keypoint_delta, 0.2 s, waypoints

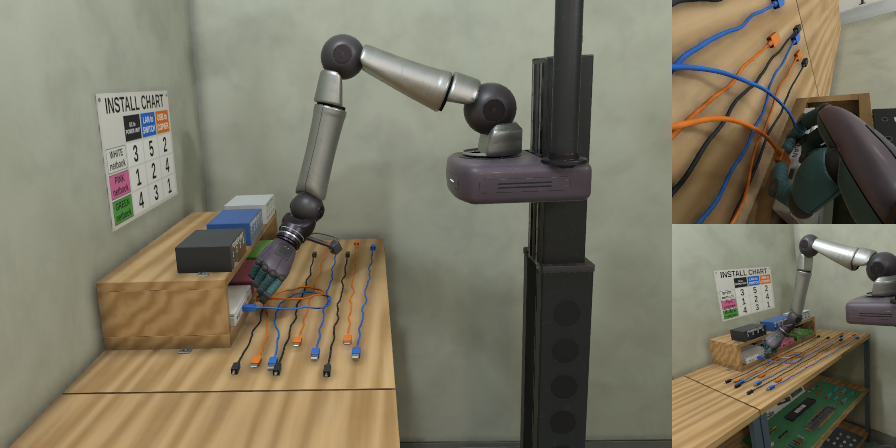R -186 459 1292, -56 83 2, -3 0 -100, 4, tips 19 33 107, 19 59 108, 7 45 62, -10 43 56, -22 42 51. Base. Camera 496, -1 22 97, 100 5 0

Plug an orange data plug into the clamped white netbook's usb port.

R492499501502502494502502503t501505498i501494497m500499501r500500500l501499501
